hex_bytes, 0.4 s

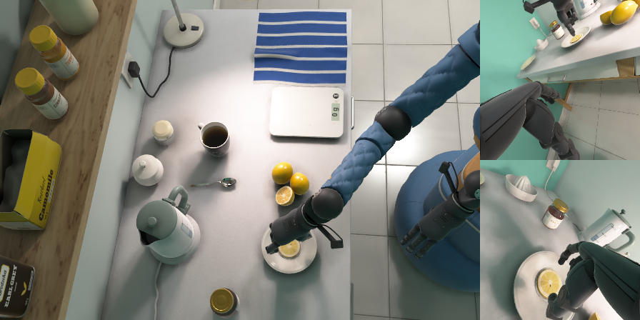R -17 1245 292, 0 100 0, -97 0 -25, 38, tips 17 9 115, 27 84 117, 6 44 75, -13 40 67. L 341 1271 319, 0 100 0, 77 0 64, 96, tips 17 13 122, 29 -106 123, 6 -107 125, -18 -107 121. Camera 1287, -11 91 39, 99 12 0

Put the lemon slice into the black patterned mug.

7FD7FA961800800800991800800800800800800800800800800800800800800800800800800000800800800800800800800800800800800800
